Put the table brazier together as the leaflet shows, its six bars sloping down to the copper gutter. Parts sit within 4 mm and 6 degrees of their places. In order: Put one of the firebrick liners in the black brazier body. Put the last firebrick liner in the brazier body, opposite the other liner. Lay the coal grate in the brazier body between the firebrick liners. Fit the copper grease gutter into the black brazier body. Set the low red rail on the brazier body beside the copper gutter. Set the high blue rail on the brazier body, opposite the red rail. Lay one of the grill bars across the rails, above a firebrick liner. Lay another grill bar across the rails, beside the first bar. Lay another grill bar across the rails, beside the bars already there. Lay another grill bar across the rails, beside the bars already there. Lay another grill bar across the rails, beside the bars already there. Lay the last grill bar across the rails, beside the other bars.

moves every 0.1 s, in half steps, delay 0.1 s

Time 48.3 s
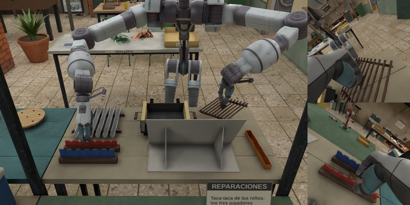C531 R413696499500600500499500400030t522533653i530584654m506583654e386617633 L587683561501600499504499400000t517447651i529441652m503425657e673586580

L386432491497502501500e423472442
L380438493e416472442
L378448493498502503500m503518492e410476443
L368462494498502503500m503519491e402484442
L363472491496502502500i499512494e393490445
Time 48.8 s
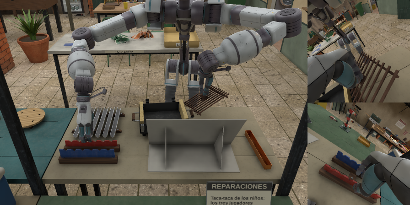C531 R414696499500600500500500400030t522533653i530584654m506583654e386618633 L557668558501600497501497400000t515447651i529445650m504423658e651580565

L360484488e384494448
L362498484498500503500e383504454
L370508479498500503500e387512462
L381530479496502502500t509480490i498507496e389520467
L400534479e404522477
